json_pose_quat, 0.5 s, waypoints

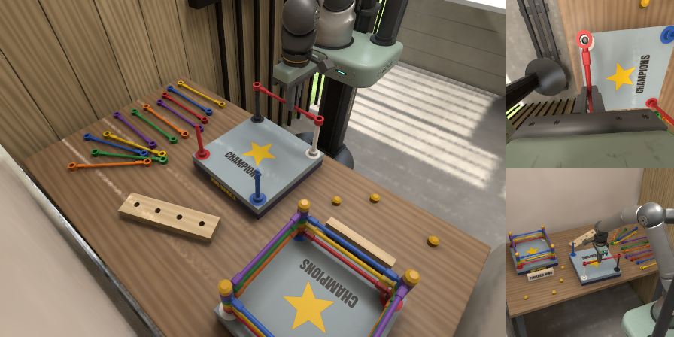R 484 160 172, 0 0 -100, 100 -6 0, 8. Base. Camera 1035 531 654, -49 -46 -74, -67 74 -2
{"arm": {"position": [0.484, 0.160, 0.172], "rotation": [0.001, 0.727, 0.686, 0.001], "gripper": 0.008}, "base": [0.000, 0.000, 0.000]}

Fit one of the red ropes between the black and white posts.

{"arm": {"position": [0.483, 0.160, 0.125], "rotation": [-0.001, 0.727, 0.687, 0.001], "gripper": 0.000}}
